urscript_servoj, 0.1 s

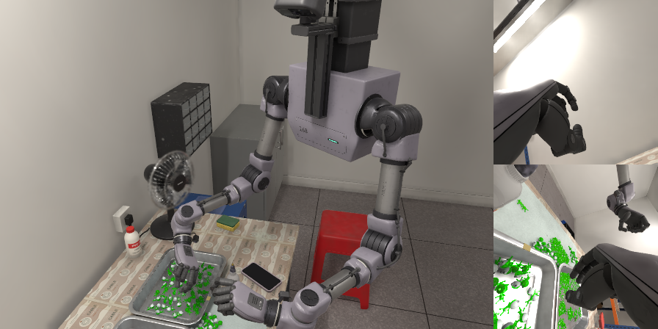R joints 9 6 79 59 -65 -119, 522 -174 876, 58 15 -80, -7 99 13, 21, tips 15 29 124, 22 65 125, 5 64 125, -11 40 66, -27 38 59. L joints 7 10 87 112 -50 -91, 558 98 1062, 56 -71 -42, -32 29 -90, 14, tips 15 -26 108, 23 -67 110, 5 -44 74, -11 -40 66, -27 -38 59. Torso joints 630. Base. Camera 913 704 1797, -55 -71 -45, -79 62 -2
servoj([0.1588, 0.1072, 1.3709, 1.0344, -1.1283, -2.0845]) # right
rq_move(199) # right
set_thumb([0.015, 0.029, 0.124]) # right
set_index([0.022, 0.065, 0.125]) # right
set_middle([0.005, 0.064, 0.125]) # right
set_ring([-0.011, 0.040, 0.066]) # right
set_little([-0.027, 0.038, 0.059]) # right
servoj([0.1248, 0.1685, 1.5124, 1.9515, -0.8694, -1.5927]) # left
rq_move(218) # left
set_thumb([0.015, -0.026, 0.108]) # left
set_index([0.023, -0.067, 0.110]) # left
set_middle([0.005, -0.044, 0.074]) # left
set_ring([-0.011, -0.040, 0.066]) # left
set_little([-0.027, -0.038, 0.059]) # left
set_torso([0.630])
set_base([0.000, 0.000, 0.0000])

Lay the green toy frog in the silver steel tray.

halt
